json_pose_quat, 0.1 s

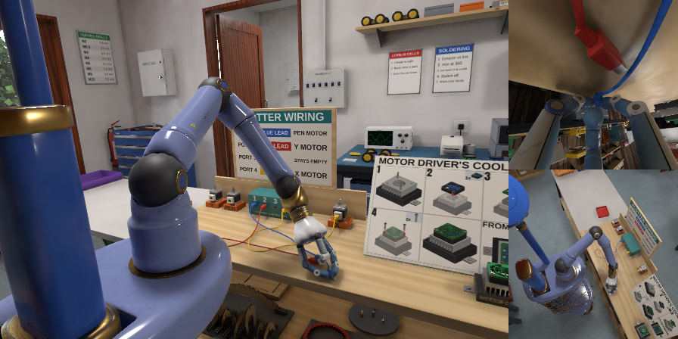R 345 -253 20, -31 -56 -77, 39 -81 43, 13, tips 0 -5 141, 9 15 144, 18 -10 95. Base. Camera -372 -489 485, 83 51 -24, 51 -86 -6
{"arm": {"position": [0.345, -0.253, 0.020], "rotation": [0.266, 0.928, 0.152, -0.211], "gripper": 0.013, "thumb": [0.000, -0.005, 0.141], "index": [0.009, 0.015, 0.144], "middle": [0.018, -0.010, 0.095]}, "base": [0.000, 0.000, 0.000]}

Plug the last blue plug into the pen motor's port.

{"arm": {"gripper": 0.000, "thumb": [0.000, 0.011, 0.131], "index": [-0.002, -0.003, 0.134]}}
